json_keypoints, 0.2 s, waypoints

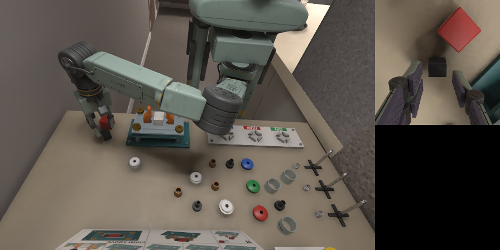R 415 -471 68, 0 0 -100, -60 80 0, 39. Base. Camera 862 -238 571, -68 8 -73, 2 100 9
{"arm": {"points": [415.3, -471.6, 188.0, 432.7, -494.8, 67.8, 397.1, -447.7, 68.1]}, "base": [0.0, 0.0, 0.000]}

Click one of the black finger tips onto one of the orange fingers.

{"arm": {"points": [415.4, -471.5, 177.0, 432.8, -495.0, 56.9, 397.0, -447.5, 57.1]}}
